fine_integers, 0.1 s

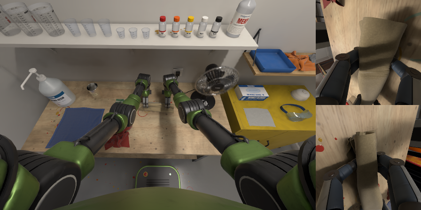R 602 -73 942, -62 3 -78, -78 3 62, 10, tips 0 -20 144, 12 7 146, -12 6 146. L 600 94 948, -62 2 -78, 78 -2 -62, 26, tips 0 41 145, 12 -2 146, -12 -3 146. Base. Head 0 58. Camera 106 0 1767, 53 0 -85, 0 -100 0
60220,-7337,94183,18047,-18761,-6542,952,0,-2035,14374,1151,660,14588,-1152,594,14614,59985,9434,94819,-18518,-18108,6298,2633,0,4097,14483,1151,-231,14574,-1152,-260,14565,0,0,0,8,10125

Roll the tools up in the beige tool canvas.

60296,-7295,94222,18069,-18775,-6518,0,0,-1459,14219,1152,188,14303,-1152,19,14384,60020,9405,94871,-18572,-18126,6252,1175,0,3145,14401,1151,408,14298,-1151,249,14326,-1,-7,-3,4,10126
